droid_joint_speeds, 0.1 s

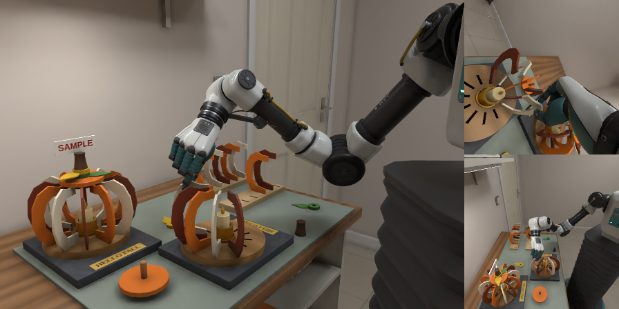R joints 22 25 110 62 -93 -61, 503 -229 166, 35 3 -94, 20 97 10, 6, tips 15 31 125, 15 62 126, 7 44 72, -10 42 64, -21 39 59. Torso joints 449. Base. Camera 413 511 422, 0 -97 -25, -100 0 1

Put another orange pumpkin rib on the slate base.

[0.15, 0.13, 0.09, 0.16, -0.11, 0.20, 0.94, 0.000, 0.000, 0.000, 0.000, 0.000, 0.000, 0.000, 0.000, 0.000, 0.000, 0.000, 0.000, 0.000, 0.000, 0.000, 0.000, 0.000, 0.000, 0.00]
